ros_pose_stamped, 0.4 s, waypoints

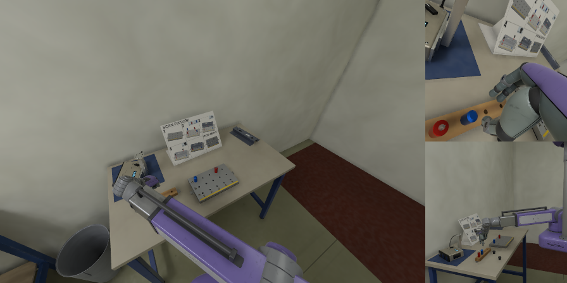R 580 332 118, 1 -1 -100, 82 -57 1, 33, tips 15 24 122, 24 71 123, 6 71 122, -9 31 78, -18 32 70. Base. Head -16 39. Camera 38 149 840, 74 -22 -63, -28 -96 0
pose: {position: {x: 0.5804, y: 0.3320, z: 0.1180}, orientation: {x: 0.887, y: 0.463, z: 0.003, w: 0.004}}
gripper: {position: 0.0327}
thumb: {thumb_x: 0.0149, thumb_y: 0.0235, thumb_z: 0.1221}
index: {index_x: 0.0239, index_y: 0.0710, index_z: 0.1229}
middle: {middle_x: 0.0064, middle_y: 0.0714, middle_z: 0.1225}
ring: {ring_x: -0.0086, ring_y: 0.0312, ring_z: 0.0781}
little: {little_x: -0.0182, little_y: 0.0325, little_z: 0.0700}
base: {forward: 0.0000, left: 0.0000, turn_left: 0.000}
head: {pan: -0.285, tilt: 0.686}

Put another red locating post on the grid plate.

pose: {position: {x: 0.5662, y: 0.3933, z: 0.1025}, orientation: {x: 0.873, y: 0.488, z: -0.001, w: 0.000}}
thumb: {thumb_x: 0.0150, thumb_y: 0.0234, thumb_z: 0.1221}
index: {index_x: 0.0239, index_y: 0.0719, index_z: 0.1229}
ring: {ring_x: -0.0092, ring_y: 0.0312, ring_z: 0.0778}
little: {little_x: -0.0180, little_y: 0.0328, little_z: 0.0705}
